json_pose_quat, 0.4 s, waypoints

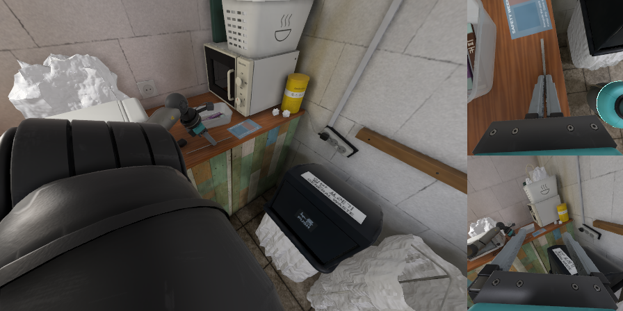R 395 -87 1096, 36 93 -7, 84 -35 -40, 80. L 287 525 835, 46 -3 -89, -10 -99 -2, 4. Camera 58 65 1280, 41 56 -72, 81 -59 0
{"right": {"position": [0.395, -0.087, 1.096], "rotation": [0.494, -0.676, -0.280, -0.470], "gripper": 0.080}, "left": {"position": [0.287, 0.525, 0.835], "rotation": [0.005, 0.970, -0.051, 0.236], "gripper": 0.004}}

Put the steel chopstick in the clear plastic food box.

{"right": {"position": [0.395, -0.087, 1.097]}, "left": {"position": [0.331, 0.600, 0.903], "rotation": [-0.084, 0.932, -0.245, 0.254], "gripper": 0.001}}
